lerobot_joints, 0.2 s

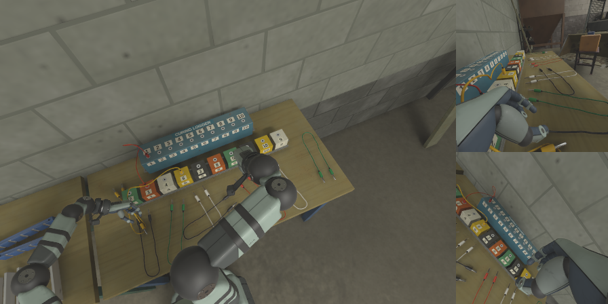R joints 165 -11 -74 100 -76 -35 2, 391 -382 1233, 0 0 -100, 100 0 0, 15, tips 13 20 104, 12 59 106, 5 36 62, -8 34 55. L joints 96 27 63 65 34 -62 -80, 497 72 901, -62 -25 -74, -36 93 -1, 16, tips 13 -20 104, 12 -59 105, 6 -36 62, -8 -34 55. Torso joints 702. Base. Camera 115 -268 1915, 45 -13 -89, -38 -92 -6
{"right_j1.pos": 165.1, "right_j2.pos": -11.2, "right_j3.pos": -74.2, "right_j4.pos": 99.9, "right_j5.pos": -75.6, "right_j6.pos": -35.3, "right_j7.pos": 2.0, "right_grip.pos": 19, "right_thumb_x.pos": 12.7, "right_thumb_y.pos": 19.7, "right_thumb_z.pos": 104.2, "right_index_x.pos": 12.4, "right_index_y.pos": 59.0, "right_index_z.pos": 105.7, "right_middle_x.pos": 5.2, "right_middle_y.pos": 36.5, "right_middle_z.pos": 62.1, "right_ring_x.pos": -8.4, "right_ring_y.pos": 33.9, "right_ring_z.pos": 55.4, "left_j1.pos": 95.6, "left_j2.pos": 26.6, "left_j3.pos": 63.2, "left_j4.pos": 65.1, "left_j5.pos": 34.0, "left_j6.pos": -62.1, "left_j7.pos": -79.9, "left_grip.pos": 19, "left_thumb_x.pos": 12.6, "left_thumb_y.pos": -19.6, "left_thumb_z.pos": 104.1, "left_index_x.pos": 12.4, "left_index_y.pos": -59.2, "left_index_z.pos": 105.3, "left_middle_x.pos": 5.7, "left_middle_y.pos": -36.4, "left_middle_z.pos": 61.9, "left_ring_x.pos": -8.4, "left_ring_y.pos": -34.2, "left_ring_z.pos": 55.2, "t1.pos": 702.2, "forward.pos": 0.0, "left.pos": 0.0, "turn_left.pos": 0.0}

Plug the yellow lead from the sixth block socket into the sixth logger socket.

{"right_j1.pos": 165.2, "right_j2.pos": -11.2, "right_j3.pos": -74.2, "right_j4.pos": 99.9, "right_j5.pos": -75.7, "right_j6.pos": -35.4, "right_j7.pos": 2.0, "right_grip.pos": 19, "right_thumb_x.pos": 12.0, "right_thumb_y.pos": 20.0, "right_thumb_z.pos": 105.0, "right_index_x.pos": 12.2, "right_index_y.pos": 59.2, "right_index_z.pos": 105.7, "right_middle_x.pos": 5.1, "right_middle_y.pos": 36.5, "right_middle_z.pos": 62.3, "right_ring_x.pos": -8.4, "right_ring_y.pos": 33.9, "right_ring_z.pos": 55.5, "left_j1.pos": 95.4, "left_j2.pos": 24.2, "left_j3.pos": 61.1, "left_j4.pos": 62.3, "left_j5.pos": 33.3, "left_j6.pos": -64.8, "left_j7.pos": -81.5, "left_grip.pos": 20, "left_thumb_x.pos": 12.6, "left_thumb_y.pos": -19.5, "left_thumb_z.pos": 104.1, "left_index_x.pos": 12.3, "left_index_y.pos": -59.0, "left_index_z.pos": 105.3, "left_middle_x.pos": 5.6, "left_middle_y.pos": -36.3, "left_middle_z.pos": 61.7, "left_ring_x.pos": -8.4, "left_ring_y.pos": -34.3, "left_ring_z.pos": 54.6, "t1.pos": 702.2, "forward.pos": 0.0, "left.pos": -0.2, "turn_left.pos": 0.0}
